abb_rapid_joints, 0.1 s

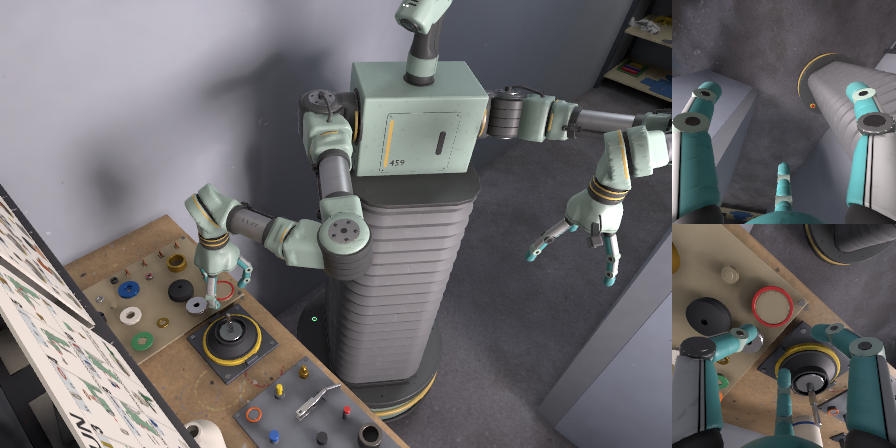R joints 86 -6 98 131 67 105 -25, 277 -455 64, 2 -2 -100, 70 72 1, 70, tips 0 -43 147, 37 22 146, -37 22 147. L joints 109 51 -86 118 -115 126 -65, 404 240 261, 0 0 -100, 0 -100 0, 142, tips 0 82 147, 71 -41 147, -71 -41 147. Torso joints 385. Base. Camera 974 -329 929, -71 13 -69, 12 99 5
T_ROB_R: MoveAbsJ [85.6,-5.7,97.7,131.2,67.2,105.3,-25.1], vmax, fine, tool0;
T_ROB_R: g_MoveTo 69.9;
T_ROB_R: Set_thumb [0.0,-42.8,146.5];
T_ROB_R: Set_index [36.9,21.6,146.3];
T_ROB_R: Set_middle [-37.4,21.7,146.9];
T_ROB_L: MoveAbsJ [109.0,51.4,-85.8,118.4,-114.6,125.6,-64.9], vmax, fine, tool0;
T_ROB_L: g_MoveTo 142.1;
T_ROB_L: Set_thumb [0.0,82.0,146.6];
T_ROB_L: Set_index [71.1,-41.0,146.5];
T_ROB_L: Set_middle [-71.1,-41.0,146.5];
Set_torso [385.4];
Set_base [0.0,0.0,0.0];

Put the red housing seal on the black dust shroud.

T_ROB_R: MoveAbsJ [87.0,-1.4,100.8,133.0,68.3,102.2,-39.5], vmax, fine, tool0;
T_ROB_R: g_MoveTo 70.4;
T_ROB_R: Set_index [37.1,21.8,146.3];
T_ROB_R: Set_middle [-37.7,21.5,147.1];
T_ROB_L: MoveAbsJ [108.9,51.4,-85.9,118.5,-114.6,125.6,-64.8], vmax, fine, tool0;
Set_base [0.1,0.2,0.0];
